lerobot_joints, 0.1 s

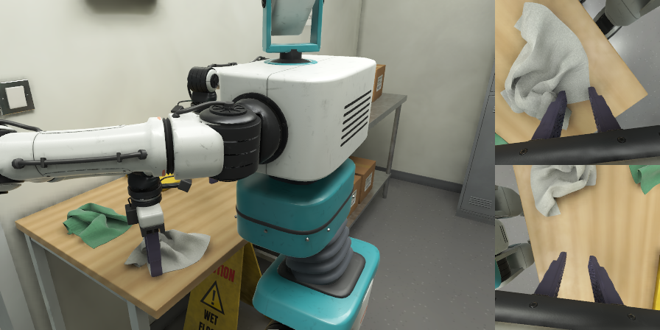R joints 90 26 -85 121 92 -94 23, 332 -58 139, 0 0 -100, 95 -30 0, 41. L joints 93 49 -117 132 74 -71 -39, 308 183 14, 1 0 -100, -82 58 0, 41. Torso joints 398. Base. Camera -230 632 536, 49 -78 -38, -85 -53 -1
{"right_j1.pos": 89.7, "right_j2.pos": 25.7, "right_j3.pos": -84.8, "right_j4.pos": 120.6, "right_j5.pos": 92.2, "right_j6.pos": -94.5, "right_j7.pos": 22.7, "right_grip.pos": 32, "left_j1.pos": 93.3, "left_j2.pos": 48.6, "left_j3.pos": -116.8, "left_j4.pos": 132.5, "left_j5.pos": 74.3, "left_j6.pos": -70.9, "left_j7.pos": -39.2, "left_grip.pos": 32, "t1.pos": 398.2, "forward.pos": 0.0, "left.pos": 0.0, "turn_left.pos": 0.0}

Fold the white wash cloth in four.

{"right_j1.pos": 89.8, "right_j2.pos": 25.7, "right_j3.pos": -84.8, "right_j4.pos": 120.5, "right_j5.pos": 92.2, "right_j6.pos": -94.5, "right_j7.pos": 22.6, "right_grip.pos": 32, "left_j1.pos": 93.0, "left_j2.pos": 48.3, "left_j3.pos": -116.9, "left_j4.pos": 131.8, "left_j5.pos": 74.7, "left_j6.pos": -70.7, "left_j7.pos": -39.6, "left_grip.pos": 28, "t1.pos": 397.8, "forward.pos": 0.0, "left.pos": -0.1, "turn_left.pos": 0.0}
